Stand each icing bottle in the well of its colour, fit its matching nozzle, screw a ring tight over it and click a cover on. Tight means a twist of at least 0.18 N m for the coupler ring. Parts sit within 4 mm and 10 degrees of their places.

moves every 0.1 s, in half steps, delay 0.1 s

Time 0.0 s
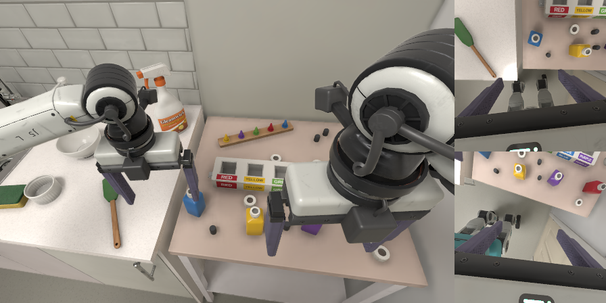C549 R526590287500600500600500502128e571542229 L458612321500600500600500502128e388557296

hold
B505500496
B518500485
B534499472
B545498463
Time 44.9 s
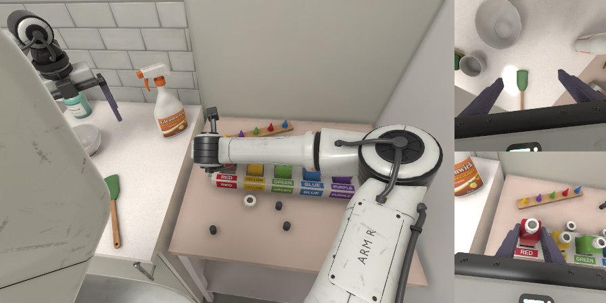C549 R490639376509577564599500486045e550565305 L399612378500600500584500554128e353563322

R500522500
R498530501
R500534500
R500532500
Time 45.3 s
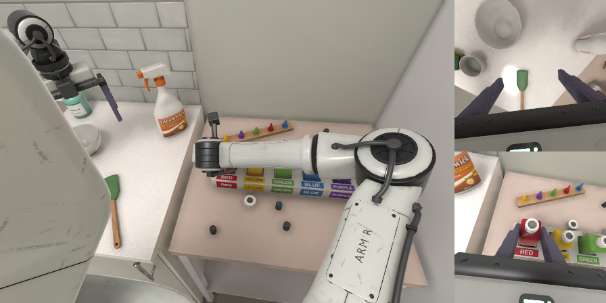C549 R490644376509577564599500485045e550568306 L399611378500600500584500554128e353563322

R500532500
R500530500500500500519
R500518500
hold
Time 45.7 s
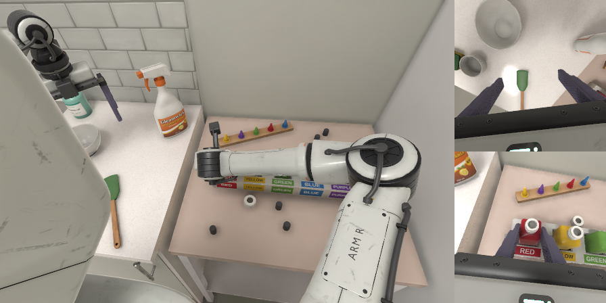C549 R490651376509577564599500485045e549572307 L399611378500600500584500554128e353563322

hold
hold
hold
hold
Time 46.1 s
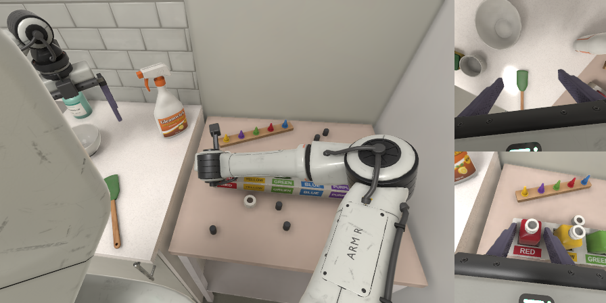C549 R490651377509577564599500485064e549572307 L399611378500600500584500554128e353563322

hold
R500482500
R500460500
R499432503497504499500
R500416512493508500470
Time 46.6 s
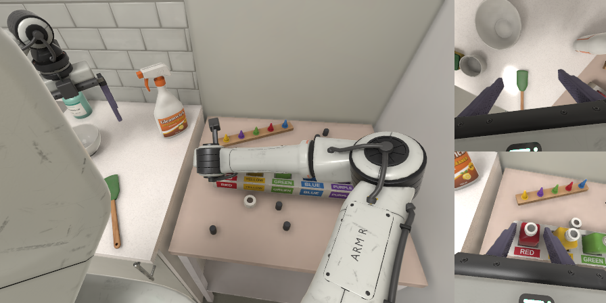C549 R490646376509577563599500485064e550570306 L399611378500600500584500554128e353563322

R495430545491512501500
R495456579489514502500
R494480596489512502500
R495498600490512504500
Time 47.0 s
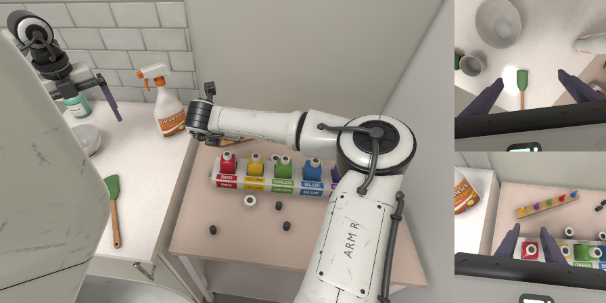C549 R490632389514581556597500476037e543564308 L399611378500600500584500554128e353563322

R494516596492512503500
R494536589492512503500
R495562571492512503500
R498582549494514502500
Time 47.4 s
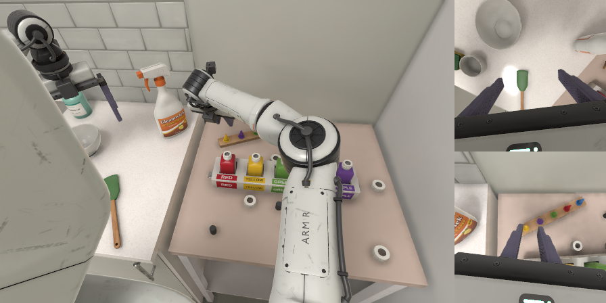C549 R489637409517586548594500467034e526570316 L399611378500600500584500554128e353563322

R500576526497510502500
R500554512498506501500
R502528503500504500500
hold
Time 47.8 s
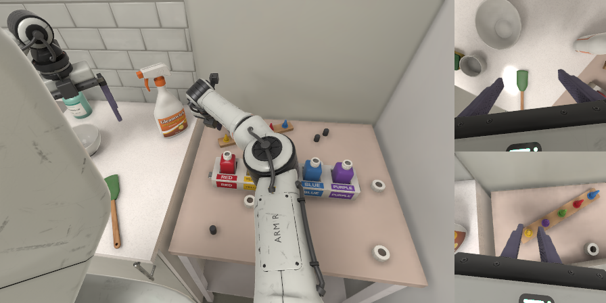C549 R488651414519588543592500460034e513582320 L399611378500600500584500554128e353563322

R501502502
hold
hold
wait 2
R500510500
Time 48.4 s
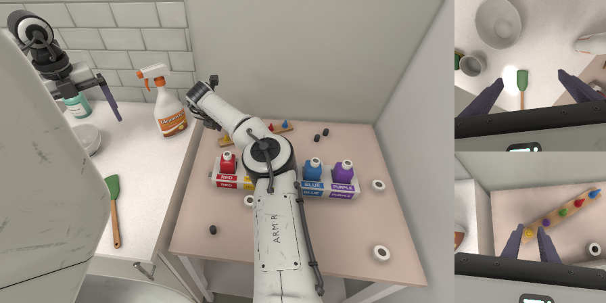C549 R488652414519588543592500460034e512582320 L399611378500600500584500554128e353563322

R500522500
R500534500
R500538500
R500534500
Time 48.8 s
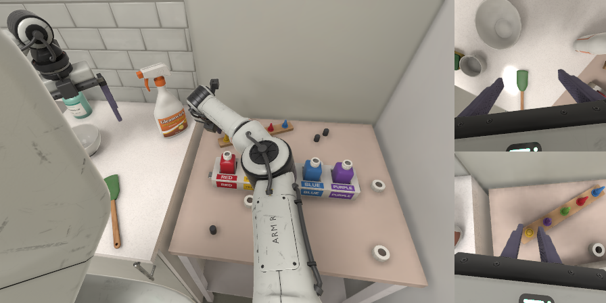C549 R488656414519588543592500460034e512585320 L399611378500600500584500554128e353563322

R500524500
R498512501
hold
hold
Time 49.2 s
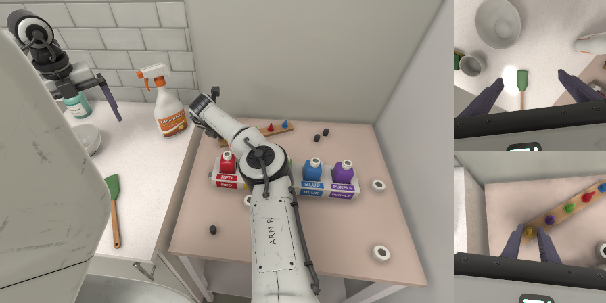C549 R489662414519588543592500460034e510588320 L399611378500600500584500554128e353563322

R500500500500500500477
hold
hold
hold
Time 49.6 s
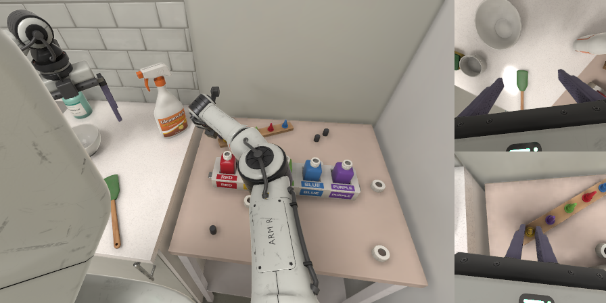C549 R488662414519588543592500460017e510588320 L399611378500600500584500554128e353563322

hold
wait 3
R500482500
R502460499500498500500
R505430492498494501500
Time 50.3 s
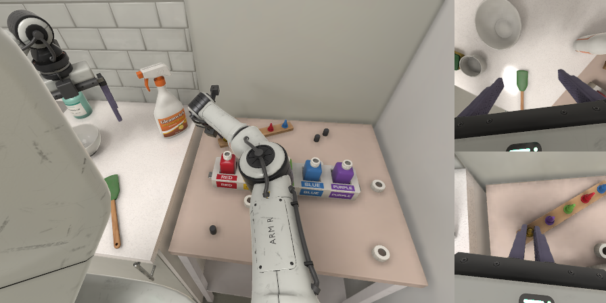C549 R488659414519588544592500460016e511587320 L399612378500600500584500554128e353563322

R510410482498490501500
R521408466500488500500
R530418450500486500500
R539438435498488501500
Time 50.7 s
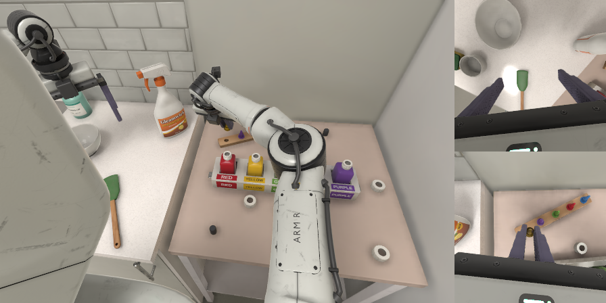C549 R491640408515588545595500468016e522576318 L399612378500600500584500554128e353563322

R547458421497488499500
R552476413497488499500e599466447
R552490410497488499500
R552500410497488499500
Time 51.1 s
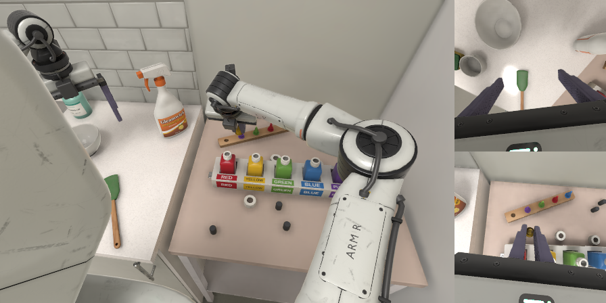C549 R502632391511588547597500477016e545566308 L399612378500600500584500554128e353563322

R550502414498490501500
R540504432498492501500
R527504457497494499500
R513504480
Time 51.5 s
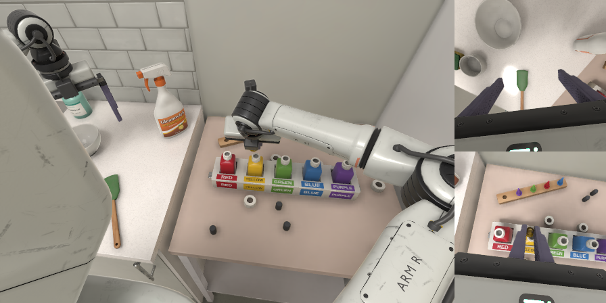C549 R511631374507588548599500485016e562565295 L399611378500600500584500554128e353563322

R503502493
hold
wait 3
R501502502
hold
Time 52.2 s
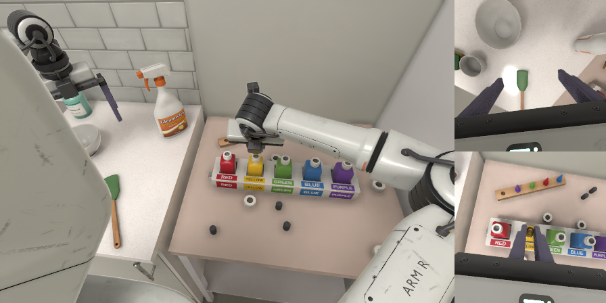C549 R512632373507588547599500485016e564565293 L399611378500600500584500554128e353563322

hold
hold
R500504500
R500508500
R500514500
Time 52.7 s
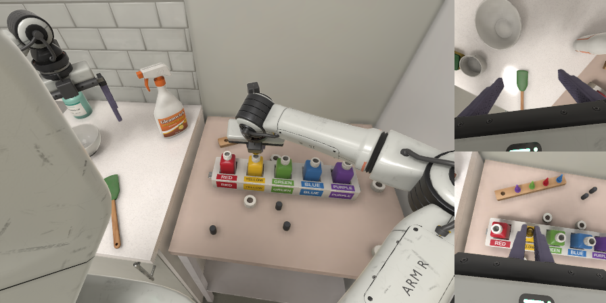C549 R512632373507588547599500485016e564566293 L399611378500600500584500554128e353563322

R500518500
R500518500
R500516500500500500517
hold
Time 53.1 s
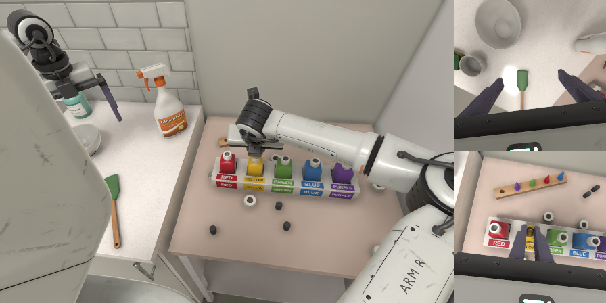C549 R512636373507588547599500485016e564567293 L399611378500600500584500554128e353563322

hold
hold
hold
hold
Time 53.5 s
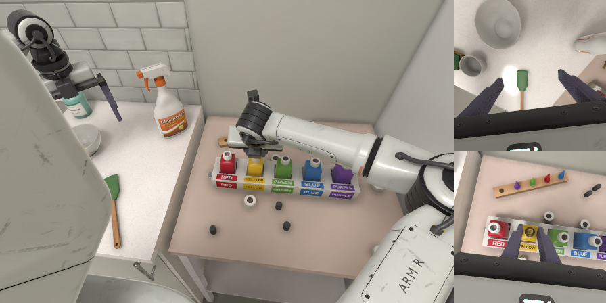C549 R512637373507588546599500485033e564568293 L399611378500600500584500554128e353563322

R500500500
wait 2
R500482500
R502464506
R504462536
R506472570
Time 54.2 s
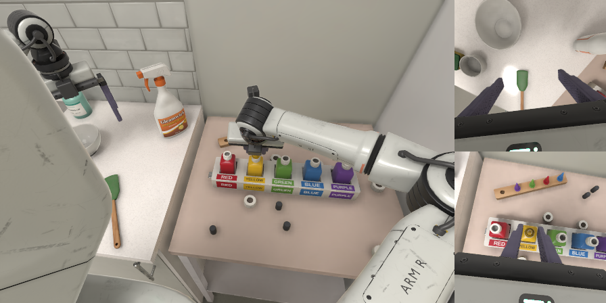C549 R512633373507588546599500485033e564566293 L399611378500600500584500554128e353563322

R508486595e455496540
R508496606
R510504610
R510512610
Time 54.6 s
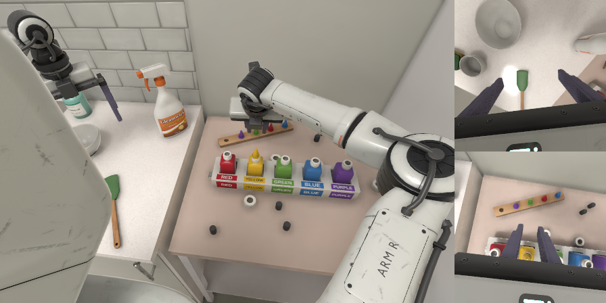C549 R514629392507589546599500485033e554566302 L399611378500600500584500554128e353563322

R510528602
R508544592
R505568572
R504586552
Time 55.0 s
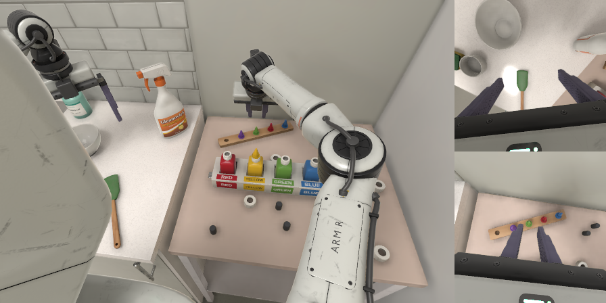C549 R516635415507589545599500485033e537574313 L399611378500600500584500554128e353563322

R504578528
R503554512
R500528504
R498510501
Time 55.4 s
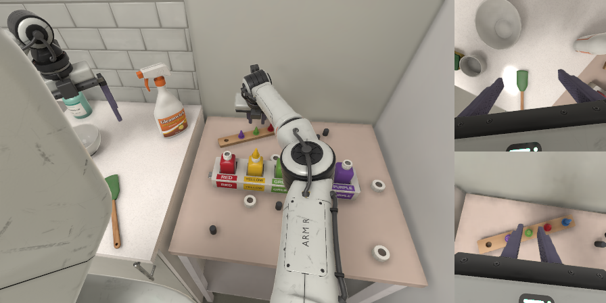C549 R517651422507589546599500485033e527584317 L399611378500600500584500554128e353563322

hold
hold
R501510502
R501522502
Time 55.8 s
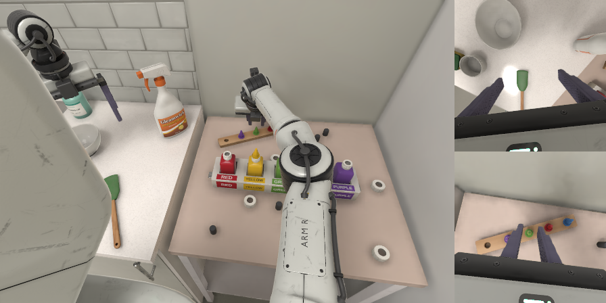C549 R517652422507588546599500485033e527585317 L399611378500600500584500554128e353563322

R500534500
R500540500
R500534500
R500524500
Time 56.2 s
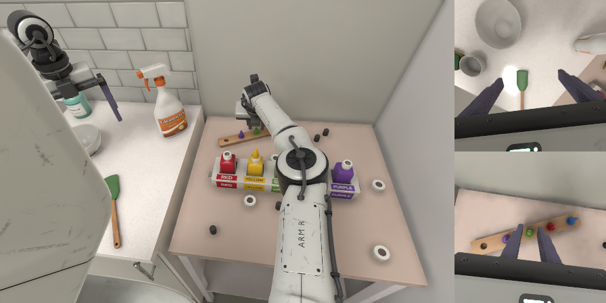C549 R517658422507588546599500485033e526589318 L399611378500600500584500554128e353563322

R500512500
hold
hold
R499500498500500500477
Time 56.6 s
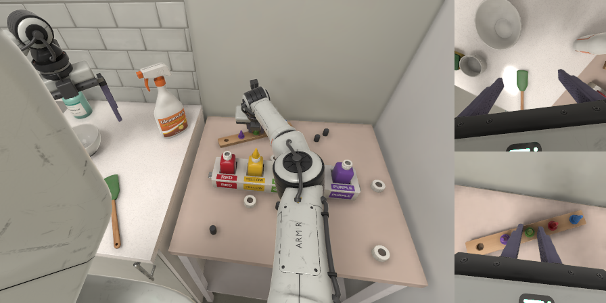C549 R517662422507588546599500485033e525591318 L399611378500600500584500554128e353563322

hold
hold
hold
hold
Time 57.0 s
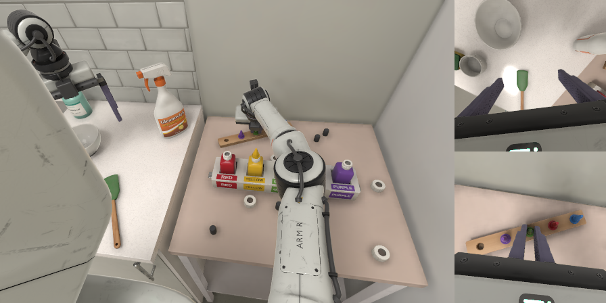C549 R517662422507588546599500485017e526591318 L399611378500600500584500554128e353563322

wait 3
R500482500
R500462500
R503436493
R505416485
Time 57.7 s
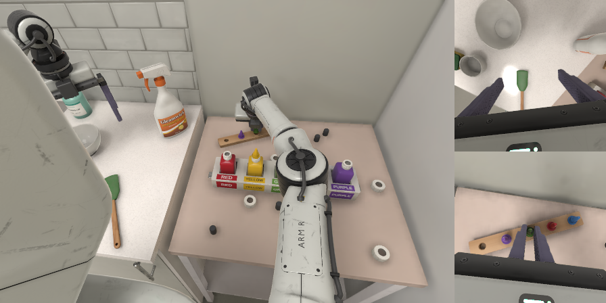C549 R517658422507588546599500485017e527588317 L399611378500600500584500554128e353563322

R510410468
R516418450
R524438433
R528456421
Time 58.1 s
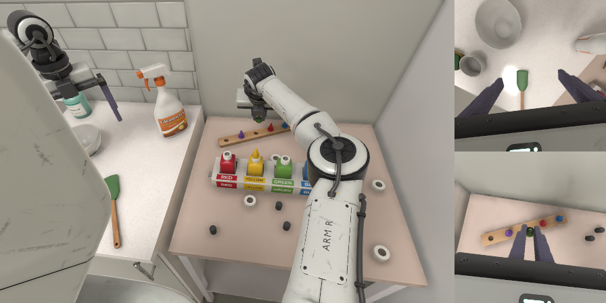C549 R519639415507588547599500485017e539576313 L399612378500600500584500554128e353563322

R529474411e585466439
R530486405e580476435
R532496404e573484433
R532502404
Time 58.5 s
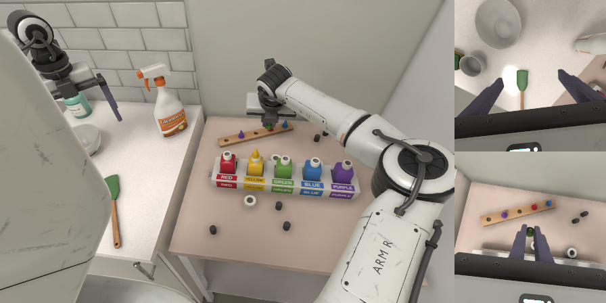C549 R525632396507588547599500485017e558569300 L399611378500600500584500554128e353563322

R530504405
R529502411
R523502431
R516502454
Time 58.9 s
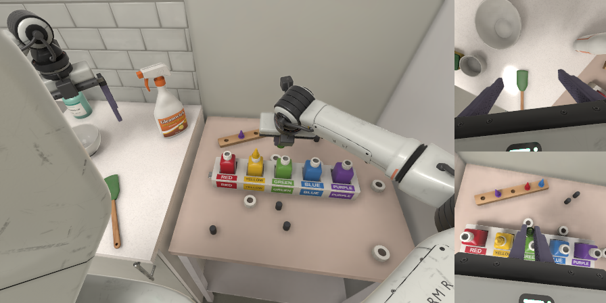C549 R532632376507588547599500485017e572568284 L399612378500600500584500554128e353563322

R508502479
hold
hold
R500500500
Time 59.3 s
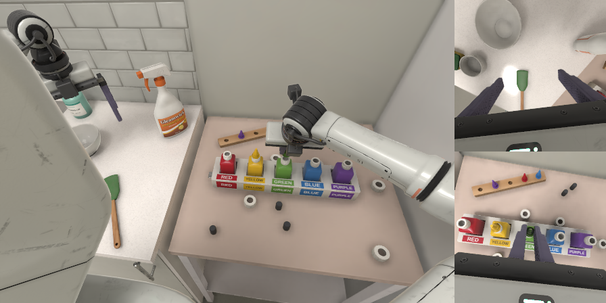C549 R534632370507588546599500485017e575569279 L399611378500600500584500554128e353563322

hold
R500504500
R500508500
R500514500
R500518500
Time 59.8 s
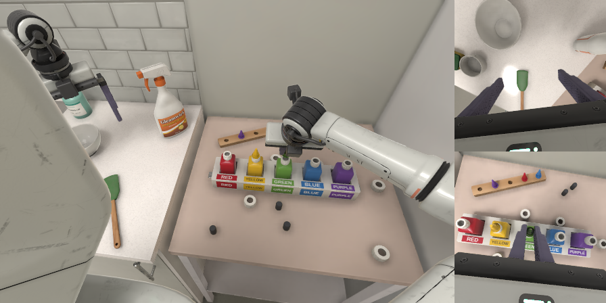C549 R534633370507588546599500485017e575569279 L399611378500600500584500554128e353563322

R500518500
R500516500500500500517
R500510500
R500504500
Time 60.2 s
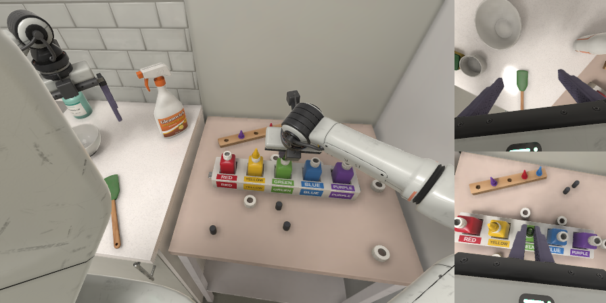C549 R534637370507588546599500485017e575571279 L399611378500600500584500554128e353563322

hold
hold
hold
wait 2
R500482500503500501500
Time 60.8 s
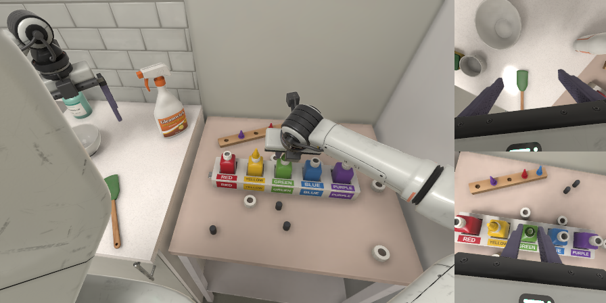C549 R534637370507588546599500485034e575571279 L399611378500600500584500554128e353563322

R502464506504500500500
R508462535507500500500
R513472570511500498500
R517488591512500497500e473494540
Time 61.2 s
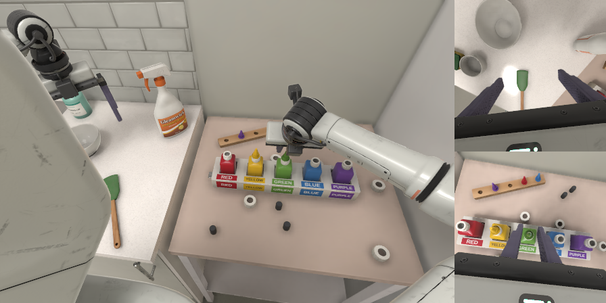C549 R534631373507587550599500485034e575570279 L399611378500600500584500554128e353563322

R520496603513500499500
R521498608513500499500
R521500608512500497500
R521504608512500497500
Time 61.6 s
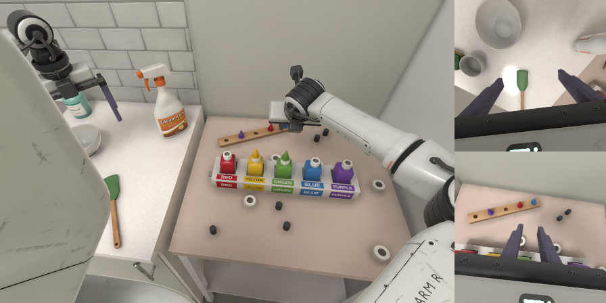C549 R539629394508582557599500485034e568570290 L399611378500600500584500554128e353563322

R519512606515500498500
R519528601515500498500
R518544593515500498500
R514566574513500499500
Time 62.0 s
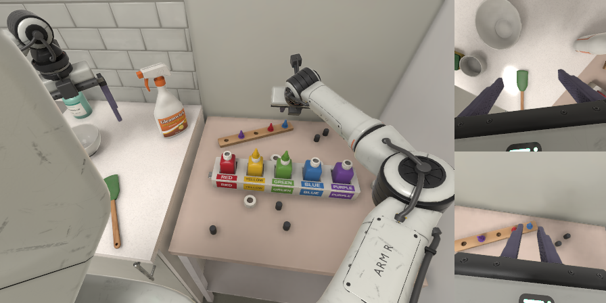C549 R543633417509577564599500485034e557576302 L399611378500600500584500554128e353563322

R510582553513500499500
R506572529511500498500
R503550512508500497500
R499524503
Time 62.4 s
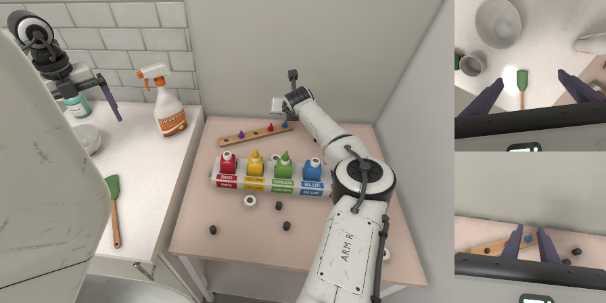C549 R546648430510571570599500486034e548587309 L399612378500600500584500554128e353563322

R499510498
hold
hold
R500510500
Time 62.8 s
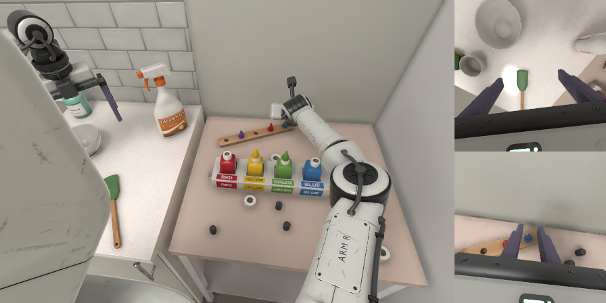C549 R546651430511570571599500486034e548589309 L399611378500600500584500554128e353563322

R501522502
R500534500
R500540500
R500534500
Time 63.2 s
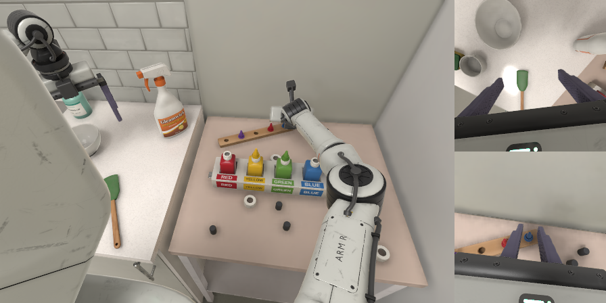C549 R546656430510570571599500486034e547591309 L399611378500600500584500554128e353563322

R500524500
R500510500
hold
hold
